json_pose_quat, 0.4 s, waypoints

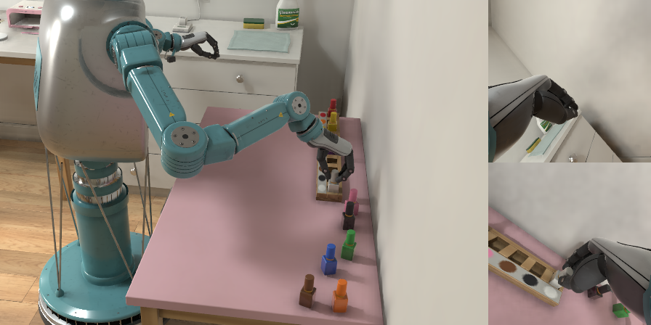R 529 -481 825, 11 4 -99, 86 -51 8, 11, tips 16 31 124, 21 59 125, 4 55 125. L 476 337 854, 71 1 -71, -71 -1 -71, 0, tips 14 -43 124, 21 -53 125, 4 -49 125. Base. Camera -112 -1529 1560, 31 81 -51, 94 -34 3
{"right": {"position": [0.529, -0.481, 0.825], "rotation": [0.011, 0.866, 0.496, 0.059], "gripper": 0.011, "thumb": [0.016, 0.031, 0.124], "index": [0.021, 0.059, 0.125], "middle": [0.004, 0.055, 0.125]}, "left": {"position": [0.476, 0.337, 0.854], "rotation": [0.272, -0.658, 0.648, -0.270], "gripper": 0.000, "thumb": [0.014, -0.043, 0.124], "index": [0.021, -0.053, 0.125], "middle": [0.004, -0.049, 0.125]}, "base": [0.000, 0.000, 0.000]}

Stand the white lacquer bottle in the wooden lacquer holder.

{"right": {"position": [0.529, -0.481, 0.824], "rotation": [0.010, 0.866, 0.496, 0.059], "gripper": 0.019, "thumb": [0.016, 0.026, 0.124], "index": [0.021, 0.064, 0.125], "middle": [0.004, 0.061, 0.125]}, "left": {"thumb": [0.014, -0.045, 0.123], "index": [0.021, -0.052, 0.125], "middle": [0.004, -0.048, 0.124]}}
